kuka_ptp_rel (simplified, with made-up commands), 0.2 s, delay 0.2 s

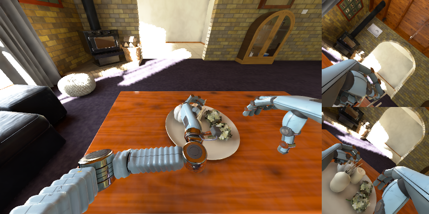R joints -27 86 81 144 75 -68 51, 518 -300 283, 0 0 -100, 100 0 0, 108, tips 16 23 126, 25 155 127, 7 155 127, -11 156 122, -28 156 103. L joints 82 20 -65 103 140 78 -20, 694 -181 238, 50 -86 -9, -86 -49 -17, 0, tips 15 -88 123, 25 -93 126, 5 -94 126, -10 -65 58, -22 -62 51. Torso joints 21. Camera 311 0 525, 78 0 -63, 0 -100 0

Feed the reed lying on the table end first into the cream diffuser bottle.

R: PTP_REL {A1 0.02, A2 -0.02, A3 0.08, A4 0.02, A5 0.06, A6 -0.05, A7 -0.01}
L: PTP_REL {A1 -0.62, A2 -0.01, A3 -0.31, A4 -0.74, A5 -0.85, A6 -0.58, A7 0.86}
